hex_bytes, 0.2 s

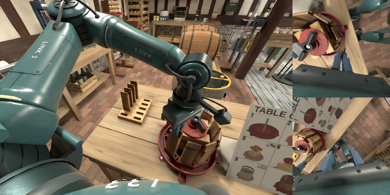R 347 162 31, 1 100 -1, 56 -1 -83, 52. L 99 317 211, 0 100 -1, -83 0 -56, 7. Base. Head 29 40. Camera 531, 0 64 76, 100 0 0

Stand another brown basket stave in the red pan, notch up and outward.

8008008008008008008768067FE80B7FE8037D7FFF800800800800800
